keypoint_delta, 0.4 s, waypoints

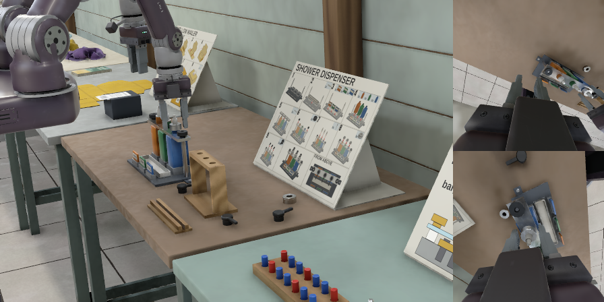R -171 476 1926, 0 100 0, -98 0 -18, 42. L -281 363 2166, 0 100 0, 65 0 -76, 28. Base. Camera 615, -2 28 96, 100 7 0

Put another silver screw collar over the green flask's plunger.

R510473490497500509502500489 L500500500 B500500500
